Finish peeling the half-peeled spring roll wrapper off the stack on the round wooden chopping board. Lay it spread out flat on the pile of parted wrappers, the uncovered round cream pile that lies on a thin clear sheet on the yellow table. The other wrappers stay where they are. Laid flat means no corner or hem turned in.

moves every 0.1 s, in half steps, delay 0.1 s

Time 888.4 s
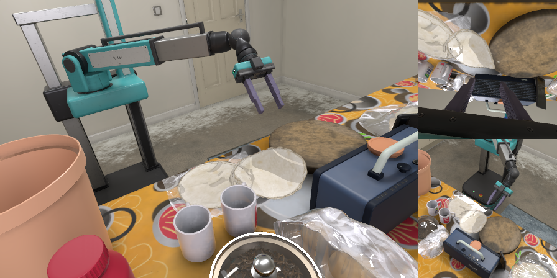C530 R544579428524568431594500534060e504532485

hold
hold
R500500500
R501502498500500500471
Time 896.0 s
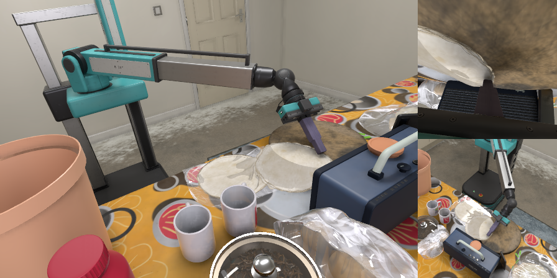C530 R577609406524564427595500531000e537562466

R515510502502494499500
R515510500502494501500
R516510500502494501500
R515510500502494499500
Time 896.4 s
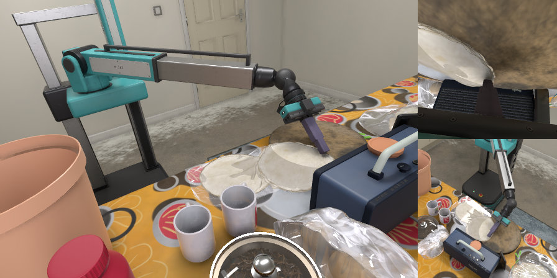C530 R579609406526564427594500534000e538562465

R515510500502494499500
R515510502
R513510501502496499500
hold
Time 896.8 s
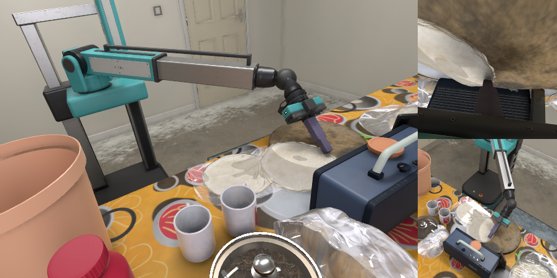C530 R582609406529564428593500537000e539562465

hold
hold
R502494499
R502484501
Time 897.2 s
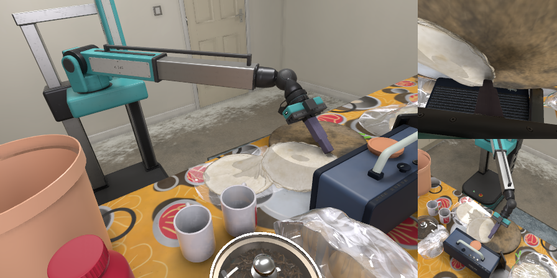C530 R582609406530564429592500538000e539562465

R496470501
R484458502500500500530
R459458503501504498500
R435466506504508493540
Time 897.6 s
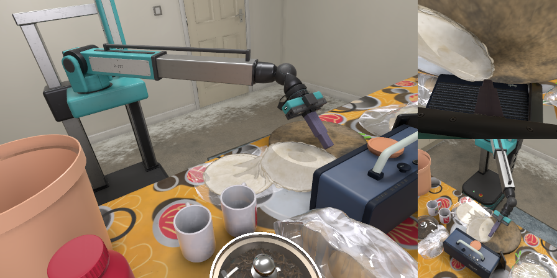C530 R581604406530564429592500538000e537557465

R417472507508516483540
R408482507512522476540
R404492506513524473540
R404500506514524475527
